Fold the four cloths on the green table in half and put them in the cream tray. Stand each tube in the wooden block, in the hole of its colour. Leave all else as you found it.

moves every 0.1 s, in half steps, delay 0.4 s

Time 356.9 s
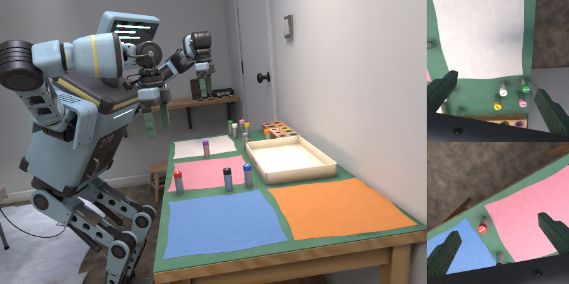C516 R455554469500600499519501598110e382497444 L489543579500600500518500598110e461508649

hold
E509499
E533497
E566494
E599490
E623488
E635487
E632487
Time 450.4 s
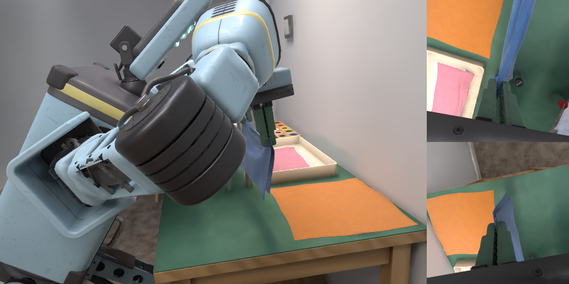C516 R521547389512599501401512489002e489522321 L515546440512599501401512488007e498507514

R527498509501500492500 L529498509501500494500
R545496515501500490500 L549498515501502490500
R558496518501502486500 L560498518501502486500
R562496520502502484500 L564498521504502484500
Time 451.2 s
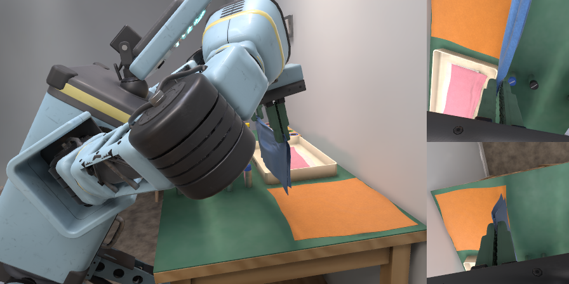C516 R528547391517599502402517489002e493521324 L523545442517599501402517489007e498508516

R534502562501502490500 L536502562501500490500
R527502567501500492500 L529504567501500490500
R523504571503500492500 L523504571501500492500
R521504570501500492500 L521504570501502494500
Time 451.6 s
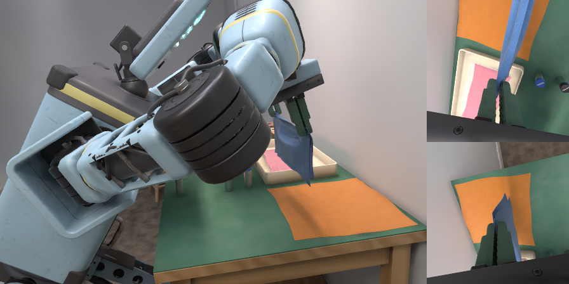C516 R542546398528596503405529490002e498520331 L537545449528596503405528491007e498509520

R519504570501500494500 L521504570501502494500
R521502570501502494500e522488559 L523502571501500494500
R521502572501502492500e520486560 L523502573501500494500e477508552
R519502570501500492500e518492560 L521504570501500494500
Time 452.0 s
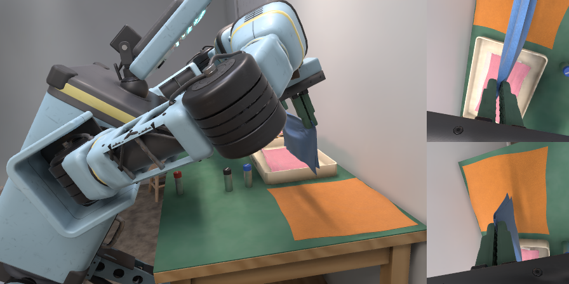C516 R549547412534594503407534491002e504518341 L544545463535594503407535491007e496511532

R519504570503500494500e518494564 L521504570501500494500
R521506570503500494500e514494562 L523506569501502494500
R521506567501500492500 L521506567501502494500
R520508564501502492500 L520508564501500494500
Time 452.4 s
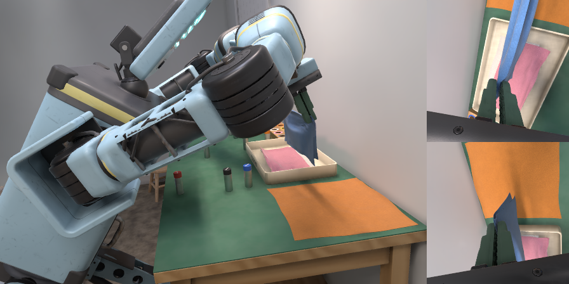C516 R553547427539592503408539492002e510516355 L549546479539592503408539492007e492514543

R518508562501502494500 L520508562501500494500
R518508562501500494500 L520508562503500494500
R518510560501500494500 L520510562503500494500
R518512560501500494500 L520512560501500494500
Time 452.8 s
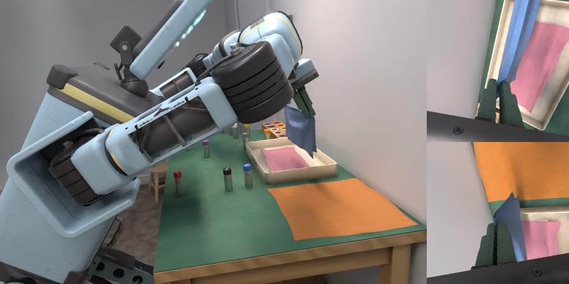C516 R557548442543590504410543492002e513514368 L553547494543590503410543493007e487517554

R520512560501500492500 L520512558501500494500
R520514556 L520514556501500494500
R519514548501500494500e495504548 L519516550501500494500
R516516536501500494500 L518516538
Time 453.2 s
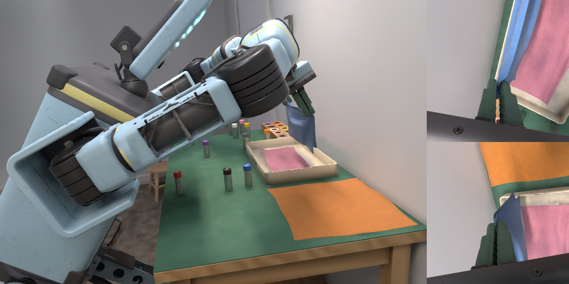C516 R561550456546588503412547493002e514515381 L558549507547588504412547493007e482521561

R515518526 L515516526500500496500
R517522514502500496500 L517522514e495504506
R517524508 L516526506500500496500e498506504
R514520503500500498500 L514520501
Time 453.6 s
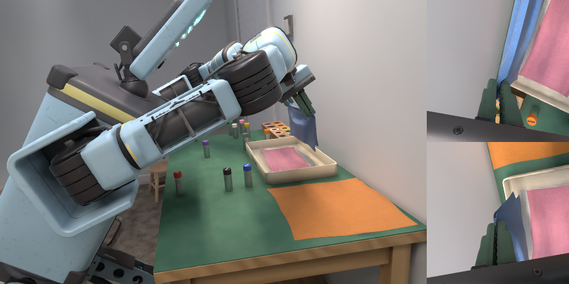C516 R565553466549587503413550493002e514517393 L561552518550587504414550494007e478526567

R510516501500500498500 L510516501
L506506501
hold
R500500500
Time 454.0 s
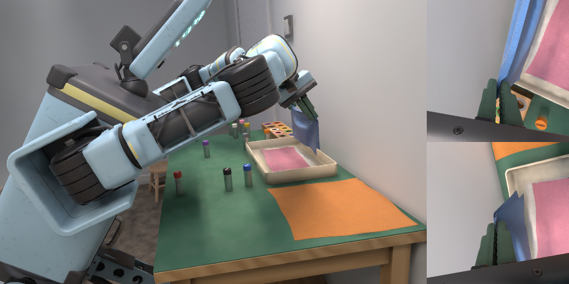C516 R569558471552585504415553494002e514520397 L566556523553585504415553494007e478527568

hold
hold
hold
hold
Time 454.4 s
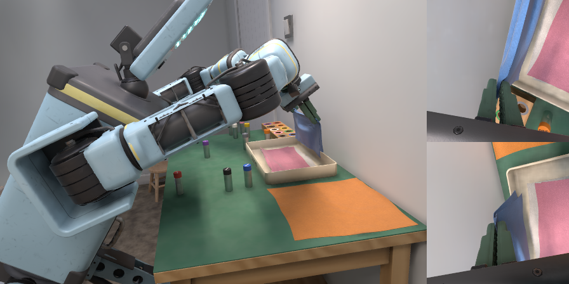C516 R570560472553585504416553494002e515521397 L567559523553585504416553494007e478528568

hold
hold
hold
hold
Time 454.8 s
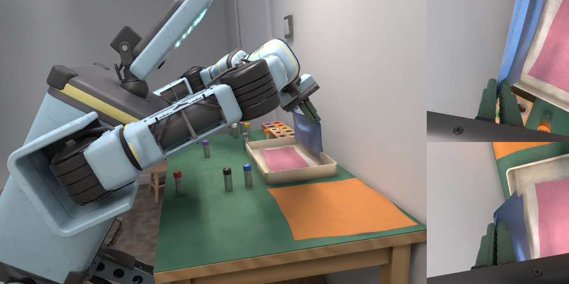C516 R570560472553585504416553494002e515521397 L567559523553585504416553494007e478528568

hold
R498506500 L496506498
R494512497 L492512497
R490520495 L488520497
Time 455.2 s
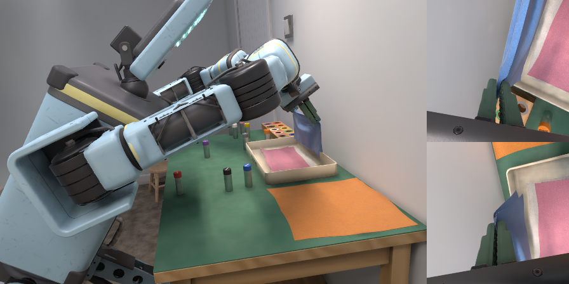C516 R570560472553585504416553494002e515521397 L567559523553585504416553494007e478528568

R488524495 L486524495
R488526497 L486526495
R488526497 L484526494
R484526496 L482526496
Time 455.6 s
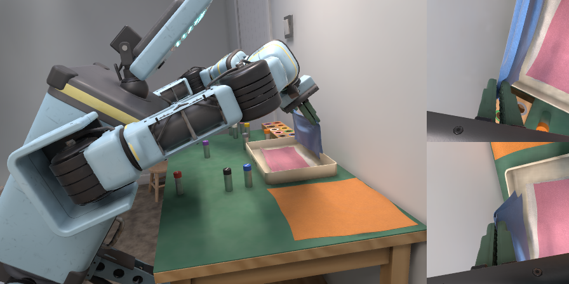C516 R570561471553585504416553494002e515522397 L566560523553585504416553494007e478529568

R482526496500500502500 L482526496500500502500
R482524496 L480524498
R482524498e501500492 L480524498
R480524498 L480524498500500502500
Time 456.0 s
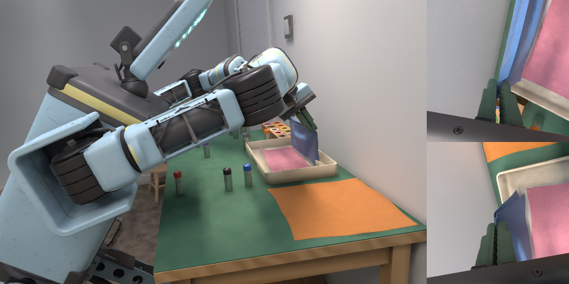C516 R567567471553585504416553494002e516524395 L563565522553585504416553494007e477531570

R480522498498500502500 L480524498
R480524496 L478524498
R478524498500500502500 L478524498500500502500
R478524498 L480522498
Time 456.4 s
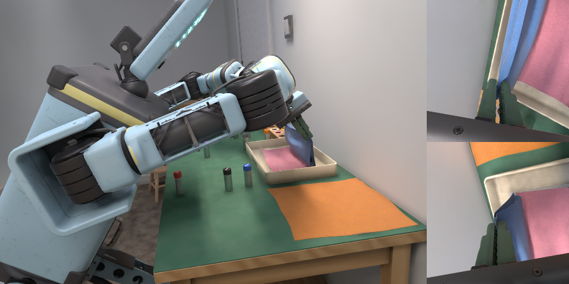C516 R563572470552585504415552494002e517525393 L559570521553585504415553494007e475533572

R480524498500500502500 L480522498500500502500
R480522498 L478524498
R478522498500500502500 L478524498500500502500
R476520498 L476520498500500502500
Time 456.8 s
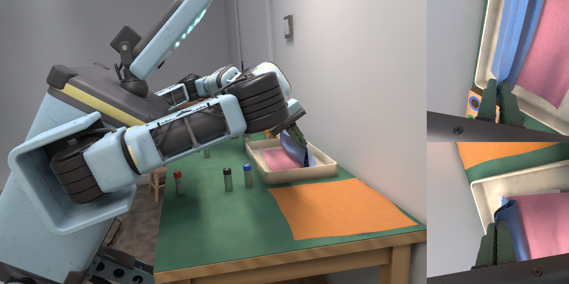C516 R560576469552586503415552493002e517527392 L555575521552586504415552494007e473535574

R476520498500500502500 L476518498500500502500
R474518497500500502500 L474518497500500504500
R474518497500500502500 L474518497e489498507
R474518497500500502500 L472518497
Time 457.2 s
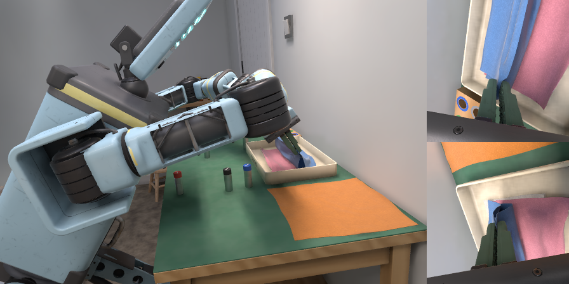C516 R554582469550586504414551493002e518529391 L550581520551586504414551493007e471538576

R474516497500500504500 L474516497500500502500
R480512498 L478514498
R486510499 L486510499500500502500
R492506499 L492504499
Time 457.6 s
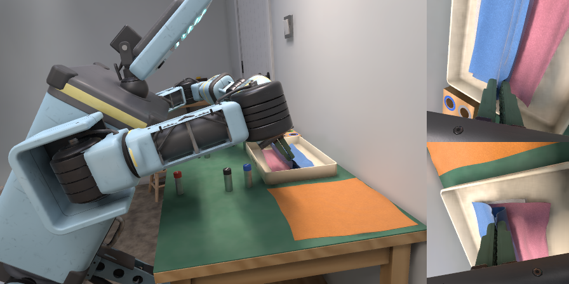C516 R549586469549587504413549493002e518530390 L545585520549587504413549493007e468538577

hold
L500500500
hold
R500500500500500500518 L500500500500500500513
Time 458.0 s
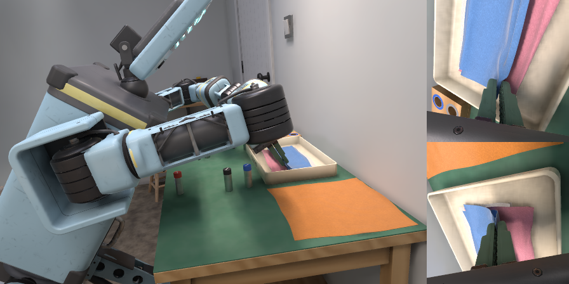C516 R544589468548588504412548493002e519532390 L540587519548588504413548493007e466539578

L500500500
hold
hold
R500498500
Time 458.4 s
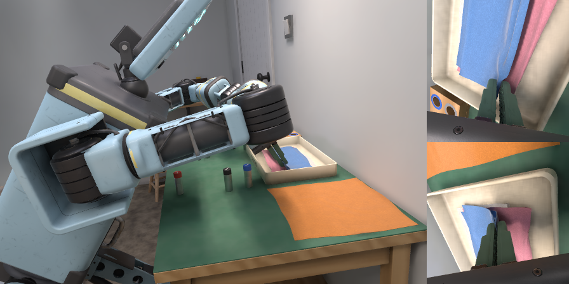C516 R544589468548588504412548493004e519532390 L540588519548588504412548493007e466539579

R496494500 L496494500
R492486499 L494486499
R488478499e496480498 L490478499e498496500
R486474497 L486474499e494488503
R486470497 L484470498
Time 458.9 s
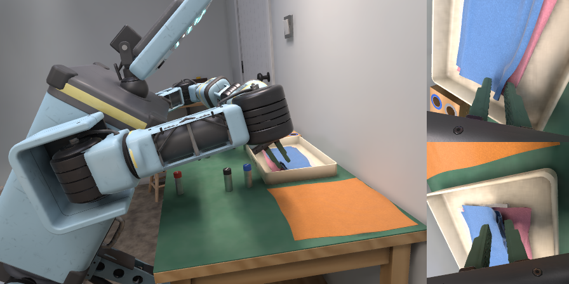C516 R544589468548588503412548493020e519532390 L540588519548588504412548493020e466539579

R484468496 L486468497500500500503
R485464492500498502500 L487466493500500502500
R485456488500498504507 L487456489500500504507
R486446480499500508500 L488444481499500508500
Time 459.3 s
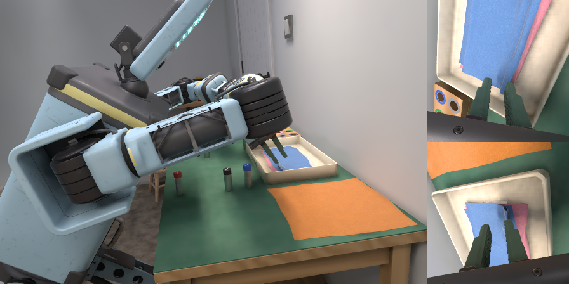C516 R541584468548588504412548493020e518528389 L537583519548588504413548493020e465538579

R487436471499500510508 L489436471499500510505
R495444453499500510500 L495444453499500512500
R502458438499502510505e494482443 L504458438499500512505e551462455
R511476427499502512500e493490433 L511474427499500512500e558464446
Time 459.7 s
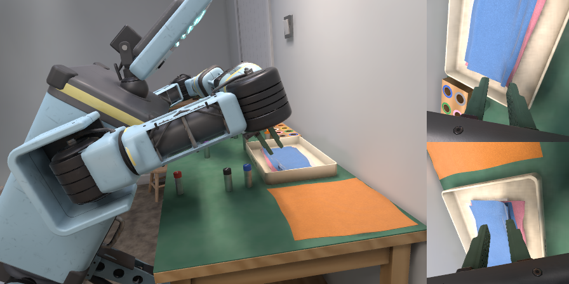C516 R538575466546589504411546492027e517524387 L534574517546589503412546493027e465535579

R514486425499500510503 L516488425501500510504e558472442
R516492423499500508500 L518492423501502508500e556478439
R516492421499502508504 L518494421499502508504e553482437
R516494421499502510500 L518494421497500508500e549484435
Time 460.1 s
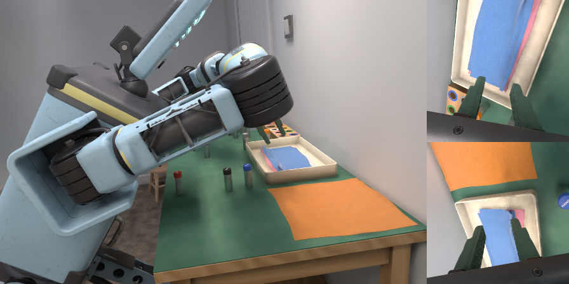C516 R538564455539592503408539493037e516519378 L534563506539592502408539493037e473527572

R516494421499502510504 L518494421499500508503
R516494423499500508500 L518492423499502508500
R516494425499500508500 L517494427499502508500
R514494439499502508500 L514494439499502506500
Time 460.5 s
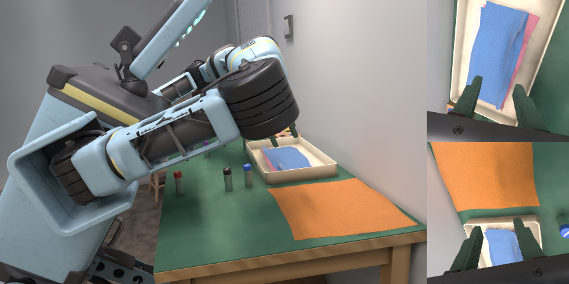C516 R541563438533594503406533493044e514520363 L537561489532595502406532494045e485522559

R510496457 L511496455500500504500
R504498478498500502500 L504498478
R501500492498500500503 L501500494498500500503
L500500500
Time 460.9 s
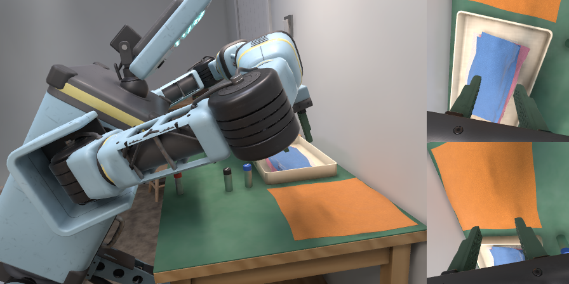C516 R544561422527596502404527494048e510523349 L541560473526597502404526494048e494519544

hold
hold
hold
hold
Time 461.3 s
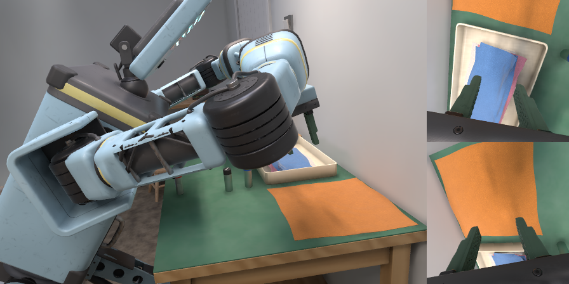C516 R545561418525597502403525494051e509524345 L542560469525597501403525494051e497519538

R505502490500500502500 L507502491502500502500
R512506477499500506500 L512506477501500506500
R520510462501500508500 L520512462499502508500
R525514452501500510500e488508475 L525514452499502510500
R527514448499502510500 L527516448499500510500
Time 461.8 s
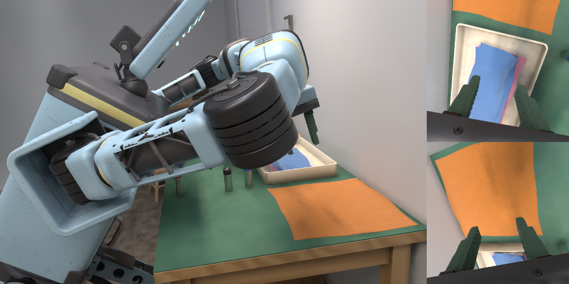C516 R545561418525597501403525494051e509524345 L542560469525597501403525494051e497519538

R528514447499502510500 L528516447501500510500
R527516448499500512500 L527516448501500510500
R527518450499500512500 L527518448499500510500
R527522452499500510500 L527524452499500510500
